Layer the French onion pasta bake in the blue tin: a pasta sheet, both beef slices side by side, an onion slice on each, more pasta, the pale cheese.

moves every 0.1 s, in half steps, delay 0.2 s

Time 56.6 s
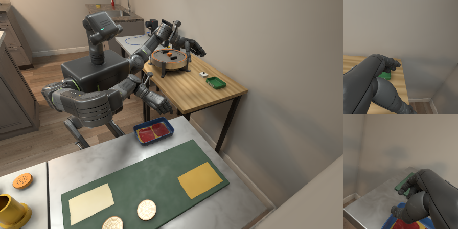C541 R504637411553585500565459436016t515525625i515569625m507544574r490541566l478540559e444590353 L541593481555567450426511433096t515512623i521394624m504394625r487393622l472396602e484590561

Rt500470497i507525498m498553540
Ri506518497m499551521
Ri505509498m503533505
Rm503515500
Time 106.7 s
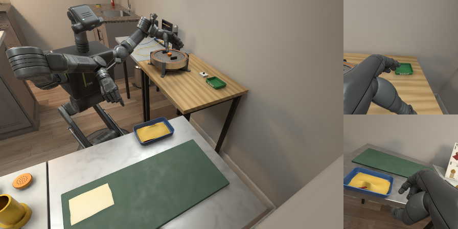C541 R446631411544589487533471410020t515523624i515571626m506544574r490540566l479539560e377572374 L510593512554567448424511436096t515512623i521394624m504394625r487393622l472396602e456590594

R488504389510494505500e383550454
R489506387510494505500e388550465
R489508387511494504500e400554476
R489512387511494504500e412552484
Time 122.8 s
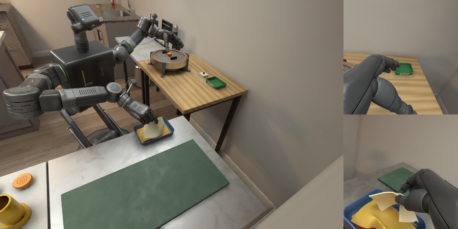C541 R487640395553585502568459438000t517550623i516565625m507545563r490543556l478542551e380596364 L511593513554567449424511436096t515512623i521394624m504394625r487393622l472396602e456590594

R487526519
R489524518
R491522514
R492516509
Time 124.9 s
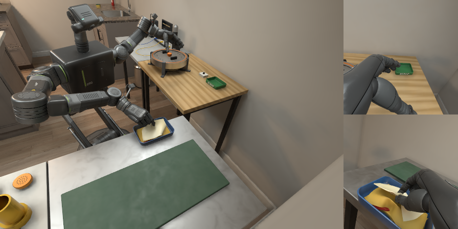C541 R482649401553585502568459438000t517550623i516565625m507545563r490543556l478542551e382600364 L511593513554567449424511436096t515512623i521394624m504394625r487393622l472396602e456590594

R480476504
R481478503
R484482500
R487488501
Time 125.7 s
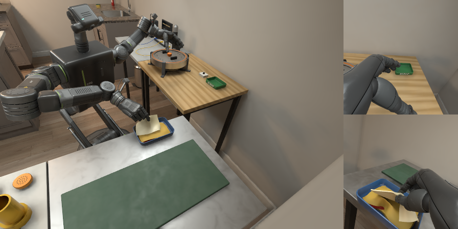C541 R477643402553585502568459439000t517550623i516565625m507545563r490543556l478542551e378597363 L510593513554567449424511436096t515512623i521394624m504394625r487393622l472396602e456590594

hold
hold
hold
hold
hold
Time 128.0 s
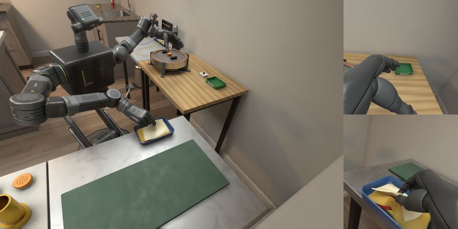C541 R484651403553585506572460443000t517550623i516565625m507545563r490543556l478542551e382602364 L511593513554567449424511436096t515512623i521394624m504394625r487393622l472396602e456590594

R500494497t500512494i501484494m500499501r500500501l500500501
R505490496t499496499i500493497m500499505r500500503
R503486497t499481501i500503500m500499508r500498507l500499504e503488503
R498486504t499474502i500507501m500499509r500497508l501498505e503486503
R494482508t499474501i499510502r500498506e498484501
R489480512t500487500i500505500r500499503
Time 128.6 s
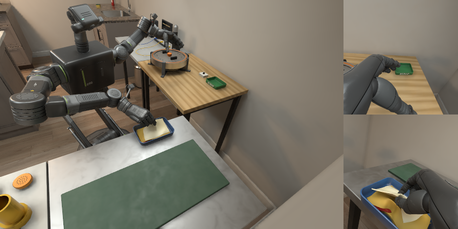C541 R485650402553585506572460443000t516544623i516563624m507544567r490542559l478541553e382601364 L511593512554567449424511436096t515512623i521394624m504394625r487393622l472396602e456590594

R489474515t500496500i500501500m500500502r500500502l500500502
R488468516t500501500
R488462516l500500502
R486456515
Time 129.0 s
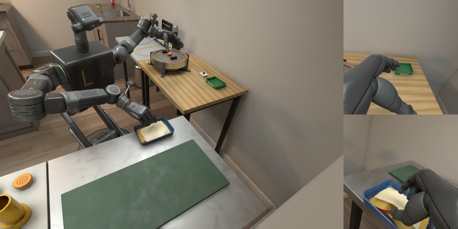C541 R483646405553585506572460443022t515521624i515572625m507543573r490540565l479540557e382598364 L511593513554567449424511436096t515512623i521394624m504394625r487393622l472396602e456590594

R482448510
R478438506
R468424506l500499501
R460414509e460446506
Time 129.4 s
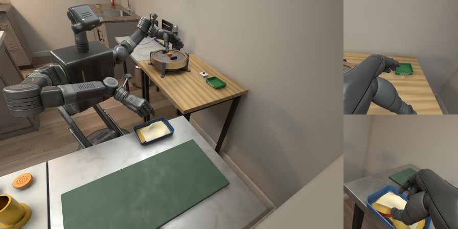C541 R481637408553585506572460443021t515522624i515571626m507543574r490540566l478540559e380593365 L511593513554567449424511436096t515512623i521394624m504394625r487393622l472396602e456590594

R450412512e453444507
R447418515l501500500e451452505
R448436513e456464504
R454450511e459472501
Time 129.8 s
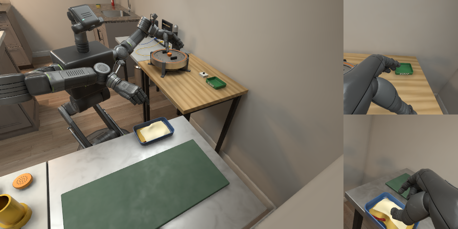C541 R473621410553585506572460443021t515522624i515571626m507543574r490540566l478539560e372583366 L511593512554567449424511436096t515512623i521394624m504394625r487393622l472396602e456590594

R466470506
R479482503
R489492502
hold
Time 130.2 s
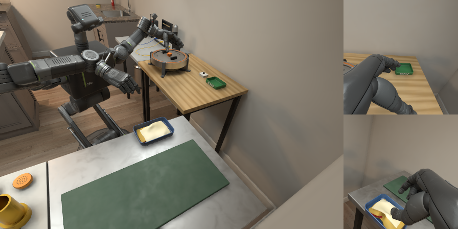C541 R464610412553585506571459443021t515522624i515571626m507543574r490540566l479539560e365577367 L510593513554567449424511436096t515512623i521394624m504394625r487393622l472396602e456590594

hold
hold
hold
hold
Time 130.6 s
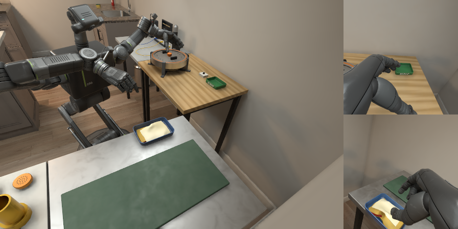C541 R463609413553585506572460443021t515522624i515571626m507543574r490540566l479539560e364576367 L510593513554567449424511436096t515512623i521394624m504394625r487393622l472396602e456590594

hold
hold
hold
hold
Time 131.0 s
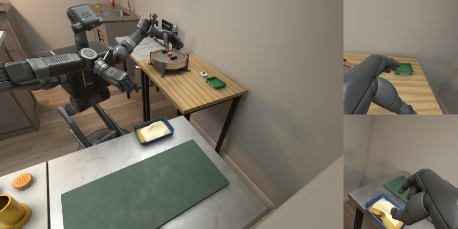C541 R463609413553585506572460443021t515522624i515571626m507543574r490540566l479539560e364576367 L510593513554567449424511436096t515512623i521394624m504394625r487393622l472396602e456590594

hold
hold
hold
hold
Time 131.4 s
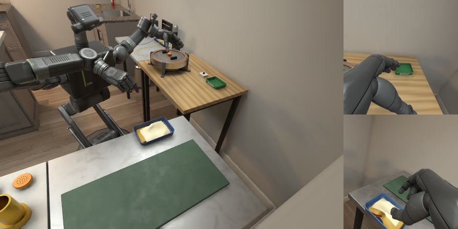C541 R463609413553585506572460443021t515522624i515571626m507543574r490540566l479539560e364576367 L510593513554567449424511436096t515512623i521394624m504394625r487393622l472396602e456590594

done
